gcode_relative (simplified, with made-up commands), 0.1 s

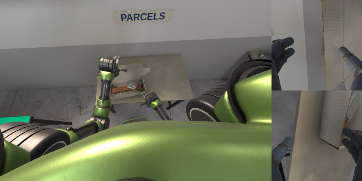R 338 -149 891, 56 15 -82, 79 20 58, 97, tips 0 -57 146, 12 57 147, -12 57 147. L 567 27 1169, 77 -25 -59, -56 18 -81, 87, tips 0 52 146, 12 -52 147, -12 -52 147. Base. Head -12 69. Camera 87 -13 1814, 35 -7 -93, -20 -98 0

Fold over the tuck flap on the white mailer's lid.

T1 G91 G1 X13.9 Y16.7 Z1.5 A-0.5 B0.0 C3.2 S88.8
T1 M100 (index) 0.0 1.7 0.2
T2 G91 G1 X7.6 Y0.0 Z-13.9 A0.1 B0.1 C0.0 S87.8
